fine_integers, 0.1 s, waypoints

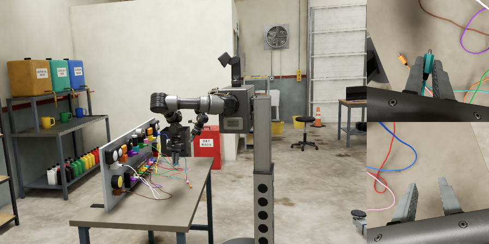R 480 -320 985, 50 0 -87, 0 -100 0, 33. L 407 238 985, 4 11 -99, 95 -31 0, 15. Base. Camera -303 2064 1584, 33 -93 -17, -95 -32 -5
47964,-31975,98524,30350,-4,8084,3255,40687,23809,98526,-24819,-18077,-1518,1461,0,0,0

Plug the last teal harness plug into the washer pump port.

47970,-31930,98569,30376,-34,8002,3254,47993,18621,103511,-29703,-9081,-4519,825,8,0,6
